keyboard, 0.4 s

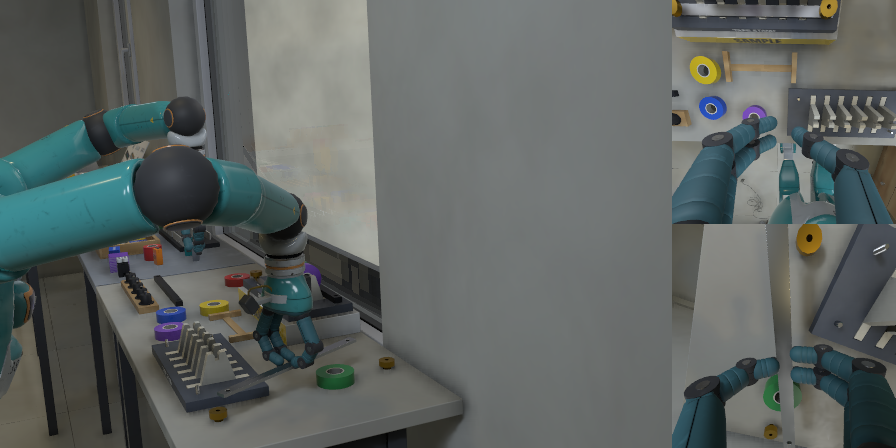R -93 433 1158, -1 100 2, -72 -2 69, 10, tips 0 -13 130, 12 14 131, -12 14 131. L -276 294 1447, 0 100 1, 35 1 -94, 15, tips 0 17 146, 12 -16 147, -12 -16 147. Base. Camera 487, -1 18 98, 100 6 0

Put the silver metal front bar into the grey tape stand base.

R> a78 r26 w46 q31 l1 x10
